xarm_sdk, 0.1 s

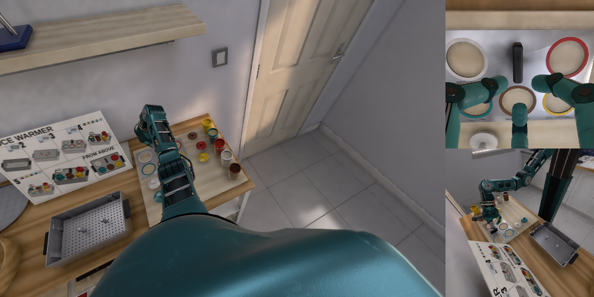R 669 43 949, 6 -5 -100, -50 -86 1, 31, tips 0 -24 152, 21 12 152, -21 12 153. Base. Camera 95 -32 1606, 52 -26 -82, -45 -89 0
arm.set_servo_cartesian([668.7, 43.1, 948.8, 179.5, -4.3, -30.2])
arm.set_gripper_position(179)
arm.move_thumb(0.0, -23.7, 152.1)
arm.move_index(20.8, 12.0, 152.5)
arm.move_middle(-20.6, 11.9, 152.5)
base.move(0.0, 0.0, 0.0)

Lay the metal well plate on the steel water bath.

arm.set_servo_cartesian([668.5, 43.2, 944.8, 179.5, -4.3, -30.2])
arm.set_gripper_position(178)
arm.move_thumb(0.0, -23.3, 152.1)
arm.move_index(21.0, 11.8, 152.4)
arm.move_middle(-20.3, 11.2, 152.5)
